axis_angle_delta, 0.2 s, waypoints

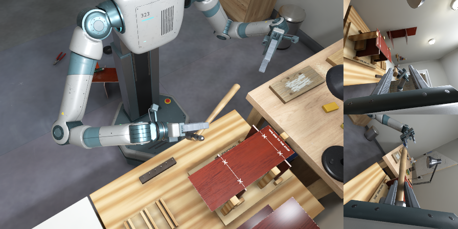R 543 -49 1067, 23 92 -31, 61 11 79, 23. L 464 322 1129, 53 -85 0, 0 0 100, 57. Base. Camera 897 -455 1987, -43 31 -85, 54 84 3

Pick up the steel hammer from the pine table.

right position: 1.7 0.7 1.5; rotation: 0.28 -0.93 0.23 12.2; gripper: 0.0
left position: 0.0 -0.7 -0.2
base: 0.0 0.0 0.0
